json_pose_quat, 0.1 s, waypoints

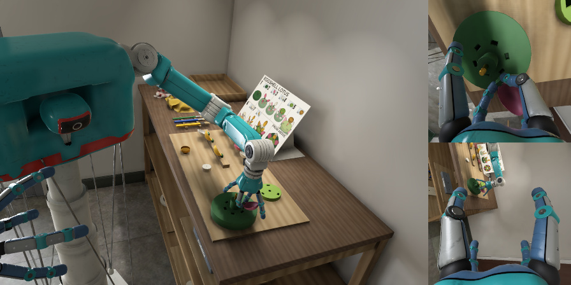R 491 -176 429, -7 97 -24, 92 15 37, 126, tips 0 -73 123, 72 0 123, 0 72 123, -72 0 123. L 424 401 85, -9 -3 -100, -7 100 -3, 9, tips 0 10 123, 79 0 121, 0 -12 122, -79 0 121. Base. Camera 863 -262 769, -58 64 -51, 71 70 8
{"right": {"position": [0.491, -0.176, 0.429], "rotation": [0.360, -0.417, -0.669, -0.499], "gripper": 0.126, "thumb": [0.000, -0.073, 0.123], "index": [0.072, 0.000, 0.123], "middle": [0.000, 0.072, 0.123], "ring": [-0.072, 0.000, 0.123]}, "left": {"position": [0.424, 0.401, 0.085], "rotation": [0.047, 0.036, -0.998, 0.016], "gripper": 0.009, "thumb": [0.000, 0.010, 0.123], "index": [0.079, 0.000, 0.121], "middle": [0.000, -0.012, 0.122], "ring": [-0.079, 0.000, 0.121]}, "base": [0.000, 0.000, 0.000]}

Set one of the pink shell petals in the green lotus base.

{"right": {"position": [0.490, -0.176, 0.429]}, "left": {"position": [0.422, 0.404, 0.076], "rotation": [0.047, 0.033, -0.998, 0.016], "gripper": 0.000, "thumb": [0.000, -0.010, 0.109], "index": [0.078, 0.000, 0.121], "middle": [0.000, 0.013, 0.104], "ring": [-0.078, 0.000, 0.121]}}
